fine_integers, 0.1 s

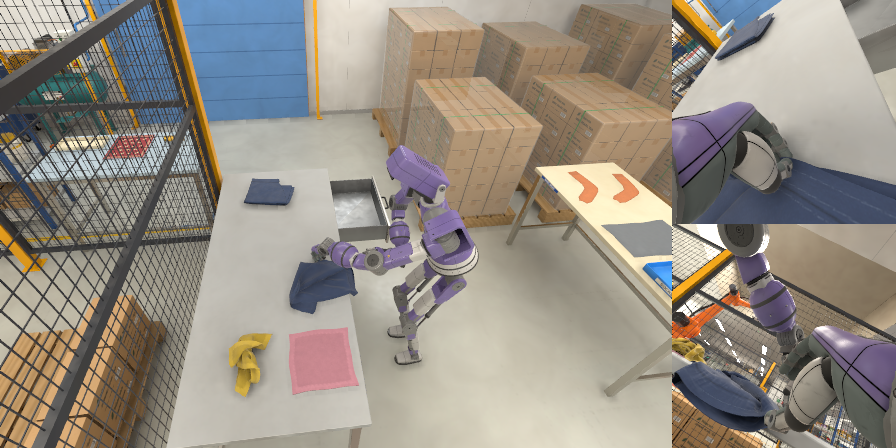R 312 -59 831, 88 24 -41, 39 11 91, 50, tips 15 15 124, 21 79 126, 4 79 126, -13 80 121. L 558 -113 813, -2 4 -100, -47 88 4, 0, tips 17 -47 118, 21 -61 123, 4 -61 123, -12 -62 122. Base. Camera 592 1176 2262, -7 -73 -68, -100 8 1
31248,-5907,83112,13283,17438,11353,4968,1500,1467,12450,2098,7930,12558,414,7941,12563,-1294,7996,12144,55830,-11347,81332,7635,-30352,-648,0,1718,-4743,11819,2069,-6066,12344,391,-6097,12312,-1220,-6220,12195,0,0,0

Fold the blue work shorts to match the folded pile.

31255,-5899,83095,13288,17440,11352,4973,1505,1469,12469,2094,7951,12559,417,7948,12559,-1291,8017,12147,55608,-11040,80935,7628,-30328,-715,0,1807,-5908,11303,2009,-4687,11932,396,-5672,12232,-1220,-5901,12195,-14,1,0
